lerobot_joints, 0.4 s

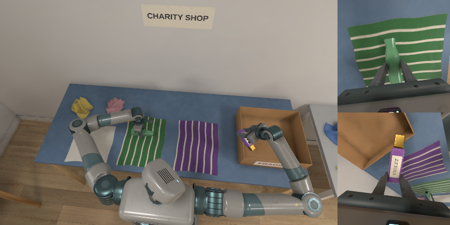R joints 16 83 -1 120 95 -75 -14, 520 -444 1083, 42 32 -85, -69 72 -7, 40. L joints 78 44 -89 112 -101 87 -21, 548 211 893, 0 1 -100, -100 0 0, 45. Torso joints 734. Base. Camera -100 -79 2245, 53 7 -85, 11 -99 -2
{"right_j1.pos": 15.7, "right_j2.pos": 83.4, "right_j3.pos": -0.7, "right_j4.pos": 120.4, "right_j5.pos": 94.9, "right_j6.pos": -74.5, "right_j7.pos": -13.6, "right_grip.pos": 31, "left_j1.pos": 77.8, "left_j2.pos": 43.7, "left_j3.pos": -88.9, "left_j4.pos": 112.4, "left_j5.pos": -101.0, "left_j6.pos": 86.9, "left_j7.pos": -21.0, "left_grip.pos": 35, "t1.pos": 733.7, "forward.pos": 0.0, "left.pos": 0.0, "turn_left.pos": 0.0}

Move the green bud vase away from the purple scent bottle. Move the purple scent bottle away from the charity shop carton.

{"right_j1.pos": 19.1, "right_j2.pos": 81.3, "right_j3.pos": -4.7, "right_j4.pos": 120.6, "right_j5.pos": 92.8, "right_j6.pos": -76.3, "right_j7.pos": -13.2, "right_grip.pos": 28, "left_j1.pos": 77.9, "left_j2.pos": 43.7, "left_j3.pos": -88.9, "left_j4.pos": 112.4, "left_j5.pos": -101.0, "left_j6.pos": 86.9, "left_j7.pos": -21.0, "left_grip.pos": 32, "t1.pos": 733.8, "forward.pos": -0.1, "left.pos": 0.0, "turn_left.pos": 0.0}
